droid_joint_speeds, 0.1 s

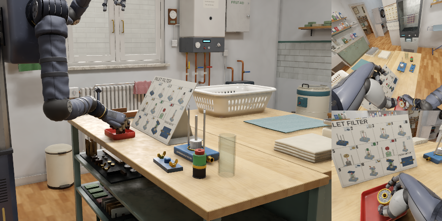R joints -6 15 -47 102 -41 -55 121, 428 -30 48, 44 51 -74, 75 -66 0, 33, tips 15 13 124, 15 80 126, 7 43 74, -10 40 65, -21 39 59. L joints 95 28 -53 104 100 -85 40, 424 -7 592, -26 -23 -94, -67 75 0, 47, tips 15 -4 125, 15 -89 126, 6 -43 74, -10 -40 66, -21 -39 59. Torso joints 925. Camera -324 -1482 436, 56 81 -19, 82 -57 0

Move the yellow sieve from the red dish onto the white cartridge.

[0.00, 0.00, 0.00, 0.00, 0.00, 0.00, 0.00, 0.80, 0.000, -0.015, 0.001, 0.000, 0.000, 0.000, 0.000, 0.000, 0.000, 0.000, 0.000, 0.000, 0.000, 0.000, 0.000, 0.00, 0.00, 0.00, 0.00, 0.00, 0.00, 0.00, 0.51, 0.000, 0.000, 0.000, 0.000, 0.000, 0.000, 0.000, 0.000, 0.000, 0.000, 0.000, 0.000, 0.000, 0.000, 0.000, 0.000]
